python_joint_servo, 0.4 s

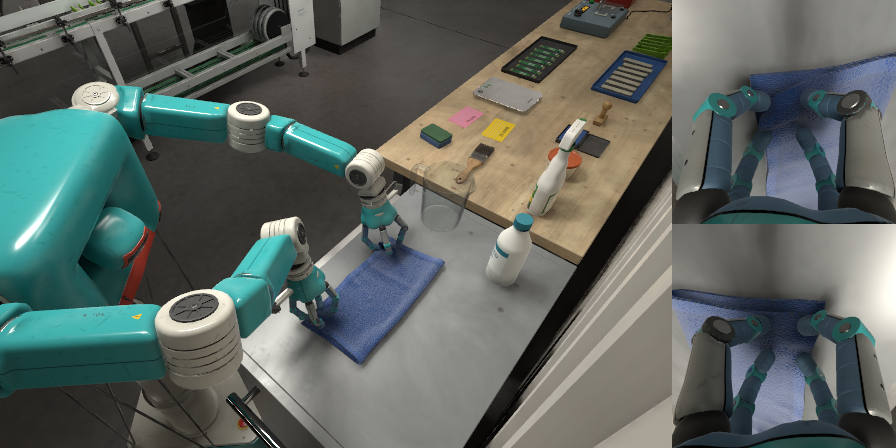R joints 91 25 -96 87 -103 78 172, 490 -80 993, 25 -23 -94, -1 97 -24, 36, tips 0 -25 124, 24 0 122, 0 25 122, -21 0 123. L joints 77 19 -68 38 -97 64 33, 659 103 992, 25 -22 -94, 97 7 24, 39, tips 0 28 123, 24 0 123, 0 -25 122, -25 0 123. Torso joints 561. Camera 527 -542 1773, 1 68 -73, 100 -5 -3
right.servo_j([1.593, 0.429, -1.682, 1.518, -1.791, 1.360, 2.998])
right.gripper.move(0.036)
right.move_thumb(0.000, -0.025, 0.124)
right.move_index(0.024, 0.000, 0.122)
right.move_middle(0.000, 0.025, 0.122)
right.move_ring(-0.021, 0.000, 0.123)
left.servo_j([1.349, 0.331, -1.179, 0.655, -1.694, 1.117, 0.579])
left.gripper.move(0.039)
left.move_thumb(0.000, 0.028, 0.123)
left.move_index(0.024, 0.000, 0.123)
left.move_middle(0.000, -0.025, 0.122)
left.move_ring(-0.025, 0.000, 0.123)
torso.move(0.561)

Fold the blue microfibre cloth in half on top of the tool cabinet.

right.servo_j([1.594, 0.453, -1.682, 1.537, -1.791, 1.358, 2.993])
right.gripper.move(0.056)
right.move_thumb(0.000, -0.032, 0.123)
right.move_index(0.038, 0.000, 0.123)
right.move_middle(0.000, 0.038, 0.123)
right.move_ring(-0.033, 0.000, 0.123)
left.servo_j([1.370, 0.287, -1.166, 0.545, -1.675, 1.118, 0.512])
left.gripper.move(0.061)
left.move_thumb(0.000, 0.033, 0.123)
left.move_index(0.032, 0.000, 0.123)
left.move_middle(0.000, -0.042, 0.122)
left.move_ring(-0.032, 0.000, 0.123)
